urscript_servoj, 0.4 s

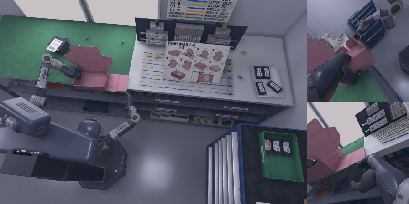R joints 63 -6 -15 98 76 -79 -14, 430 -237 832, 34 87 -35, 94 -31 13, 46, tips 15 16 124, 21 77 126, 4 78 125, -13 78 121, -27 81 109. L joints 18 51 -24 61 72 -106 -80, 525 107 873, -3 -23 -97, 17 96 -24, 1, tips 18 -47 118, 19 -64 124, 4 -62 124, -12 -61 120, -27 -62 108. Torso joints 520. Base. Camera -122 -560 2140, 38 5 -92, 11 -99 -1
servoj([1.0918, -0.1068, -0.2672, 1.7157, 1.3248, -1.3866, -0.2456]) # right
rq_move(132) # right
set_thumb([0.015, 0.016, 0.124]) # right
set_index([0.021, 0.077, 0.126]) # right
set_middle([0.004, 0.078, 0.125]) # right
set_ring([-0.013, 0.078, 0.121]) # right
set_little([-0.027, 0.081, 0.109]) # right
servoj([0.3165, 0.8862, -0.4194, 1.0617, 1.2624, -1.8432, -1.3934]) # left
rq_move(251) # left
set_thumb([0.018, -0.047, 0.118]) # left
set_index([0.019, -0.064, 0.124]) # left
set_middle([0.004, -0.062, 0.124]) # left
set_ring([-0.012, -0.061, 0.120]) # left
set_little([-0.027, -0.062, 0.108]) # left
set_torso([0.520])
set_base([0.000, 0.000, 0.0000])

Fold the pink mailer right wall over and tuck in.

servoj([1.0504, -0.0209, -0.2972, 1.7861, 1.2925, -1.3898, -0.1482]) # right
rq_move(131) # right
set_index([0.021, 0.078, 0.126]) # right
set_little([-0.028, 0.080, 0.109]) # right
servoj([0.3106, 0.8687, -0.4298, 1.0468, 1.2489, -1.8296, -1.4100]) # left
rq_move(255) # left
set_thumb([0.020, -0.067, 0.108]) # left
set_index([0.020, -0.045, 0.117]) # left
set_middle([0.005, -0.055, 0.121]) # left
set_ring([-0.012, -0.060, 0.120]) # left
set_little([-0.027, -0.062, 0.109]) # left
set_base([0.000, 0.000, -0.0002])
